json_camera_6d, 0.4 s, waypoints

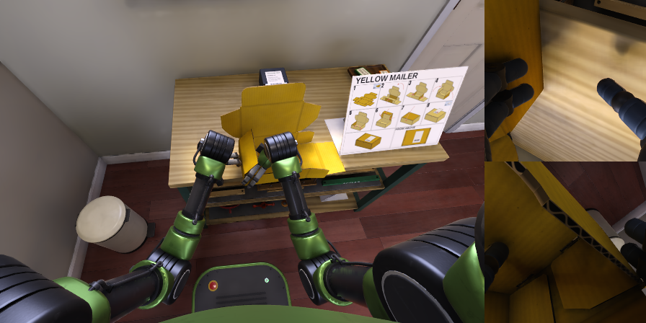R 43 42 819, -40 55 73, -42 60 -68, 100, tips 0 -59 145, 12 58 146, -12 57 147. L -56 12 819, 33 13 94, -91 30 28, 57, tips 0 37 145, 12 -40 148, -12 -35 146. Base. Head -5 59. Camera 759, 0 -52 -86
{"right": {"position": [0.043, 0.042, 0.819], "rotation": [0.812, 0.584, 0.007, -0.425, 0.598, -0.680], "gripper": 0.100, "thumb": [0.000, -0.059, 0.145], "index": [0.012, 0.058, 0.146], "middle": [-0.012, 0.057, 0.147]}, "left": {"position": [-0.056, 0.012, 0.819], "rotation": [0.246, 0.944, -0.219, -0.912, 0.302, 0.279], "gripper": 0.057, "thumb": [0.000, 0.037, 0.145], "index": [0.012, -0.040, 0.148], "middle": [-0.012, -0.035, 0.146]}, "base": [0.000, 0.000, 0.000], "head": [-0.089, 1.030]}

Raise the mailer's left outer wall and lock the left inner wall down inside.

{"right": {"position": [0.041, 0.049, 0.825], "rotation": [0.809, 0.588, -0.005, -0.414, 0.563, -0.715], "gripper": 0.085, "thumb": [0.000, -0.056, 0.147], "index": [0.012, 0.058, 0.147], "middle": [-0.012, 0.057, 0.147]}, "left": {"position": [-0.054, 0.013, 0.821], "rotation": [0.212, 0.957, -0.199, -0.916, 0.265, 0.300], "gripper": 0.057, "thumb": [0.000, 0.037, 0.145], "index": [0.012, -0.039, 0.146], "middle": [-0.012, -0.035, 0.146]}, "base": [0.000, 0.000, 0.000], "head": [-0.088, 1.030]}
